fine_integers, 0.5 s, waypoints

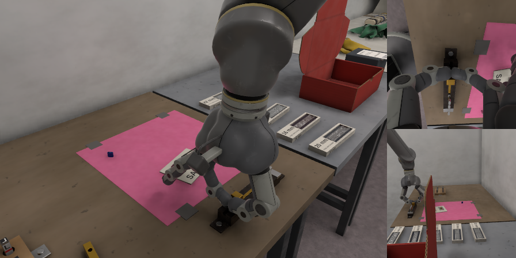R 481 241 26, 6 -1 -100, 99 -15 6, 0, tips 0 -12 158, 30 114 166, 0 8 160, -30 117 163. Base. Camera 316 577 379, 50 -71 -49, -82 -58 0
48089,24124,2628,23525,20162,596,0,0,-1192,15766,3034,11369,16574,0,770,15986,-3035,11749,16326,0,0,0

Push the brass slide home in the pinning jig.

47934,23218,2627,23512,20169,583,43,0,-1049,15670,3034,11058,16740,0,370,15786,-3034,11660,16378,-1,0,1
